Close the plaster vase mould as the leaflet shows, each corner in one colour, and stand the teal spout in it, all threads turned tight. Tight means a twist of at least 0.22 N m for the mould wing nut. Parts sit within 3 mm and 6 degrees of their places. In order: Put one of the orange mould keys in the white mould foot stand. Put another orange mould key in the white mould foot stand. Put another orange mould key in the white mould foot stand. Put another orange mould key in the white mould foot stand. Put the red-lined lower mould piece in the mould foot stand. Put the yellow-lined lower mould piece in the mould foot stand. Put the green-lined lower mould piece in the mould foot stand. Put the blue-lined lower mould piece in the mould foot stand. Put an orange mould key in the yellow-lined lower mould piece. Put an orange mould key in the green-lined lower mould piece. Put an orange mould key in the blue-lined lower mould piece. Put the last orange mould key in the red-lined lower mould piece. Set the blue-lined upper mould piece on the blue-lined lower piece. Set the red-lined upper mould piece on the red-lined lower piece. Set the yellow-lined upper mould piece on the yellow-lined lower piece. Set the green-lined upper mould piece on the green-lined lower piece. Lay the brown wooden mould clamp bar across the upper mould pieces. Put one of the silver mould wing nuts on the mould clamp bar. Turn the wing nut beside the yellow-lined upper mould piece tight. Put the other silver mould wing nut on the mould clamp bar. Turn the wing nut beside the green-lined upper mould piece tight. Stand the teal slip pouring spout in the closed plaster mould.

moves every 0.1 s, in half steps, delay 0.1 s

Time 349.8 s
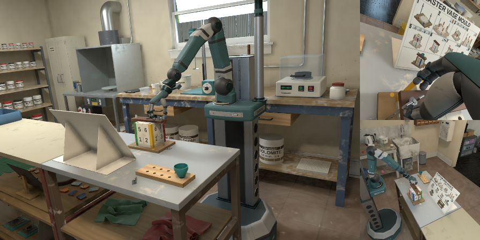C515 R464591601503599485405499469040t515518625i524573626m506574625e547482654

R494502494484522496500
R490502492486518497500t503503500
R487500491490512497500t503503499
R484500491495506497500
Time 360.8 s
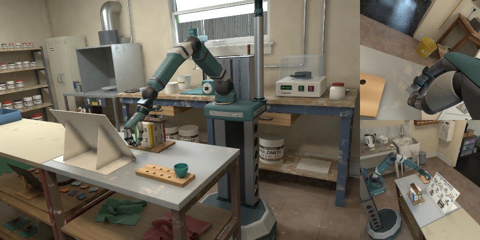C515 R441605549508599488414500449007t515535624i524556626m506559625e515504622

R484468608504516497500
R482470609501518498500
R483472609501520498500
R482472611502520496500
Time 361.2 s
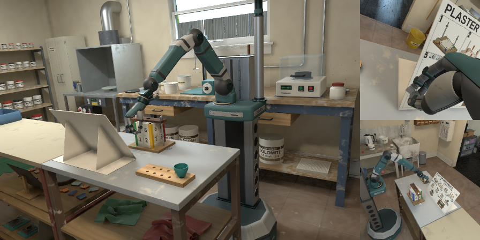C515 R439598569507599488409502459007t515535624i524556626m506559625e520495634

R481472610502520496500
R481472610501520498500
R481472610501522498500
R482472613502522496500
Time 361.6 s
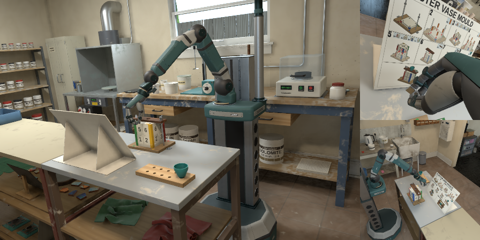C515 R435592594506599487403503475007t515535624i524556626m506559625e525490644

R482474611502522496500
R484476605501520498500
R485482594501518498500
R489496569501514498500
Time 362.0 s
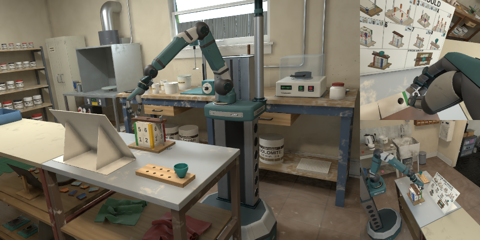C515 R432586617506599486401505491007t515535624i524556626m506559625e530487651

R493508542500508500500
R496508520
hold
hold
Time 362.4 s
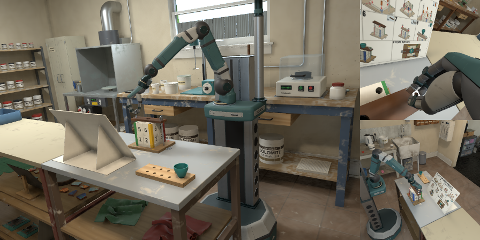C515 R431586626505599486400505498007t515535624i524556626m506559625e530486654

R499500502500500500500
hold
hold
Rt502511497i498494498m500494497
R497498501
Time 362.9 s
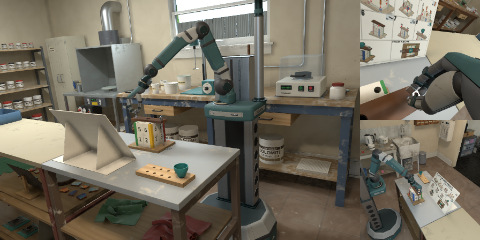C515 R431586627505599486400505498007t515535624i524556626m506559625e530486654

hold
hold
hold
R501504498
R499508497
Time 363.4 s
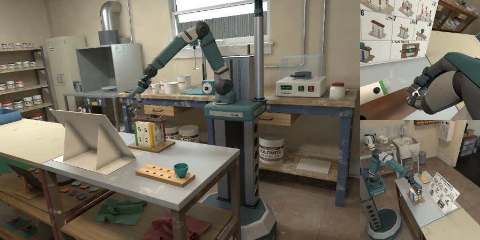C515 R430586627505599486400505498007t515535625i524556626m506559625e530486654

R499508497
R500506500
R500508500
R500508500
